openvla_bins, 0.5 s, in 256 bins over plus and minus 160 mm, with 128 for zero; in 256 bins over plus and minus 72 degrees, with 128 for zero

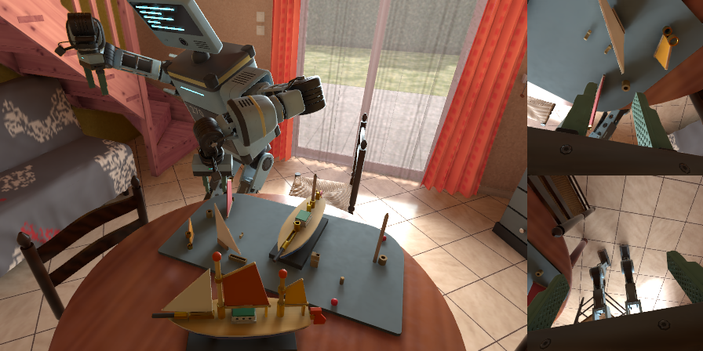R -598 -317 1137, -2 86 51, -71 -37 60, 110. L -148 37 977, -2 70 72, -100 1 -3, 40. Base. Camera 779, 1 -86 -51

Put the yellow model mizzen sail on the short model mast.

128 128 128 128 128 128 255 63 187 139 128 128 128 94 128 128 128
